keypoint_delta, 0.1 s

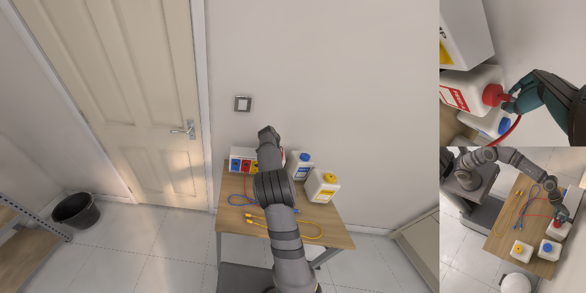R 318 499 604, 61 79 -7, 12 -1 99, 11, tips 12 23 105, 13 56 106, 6 37 60. Base. Camera 699, 0 62 78, 100 0 0

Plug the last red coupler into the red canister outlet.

R524478498455528500456528509t500500500i500500500m500500502 B500500500
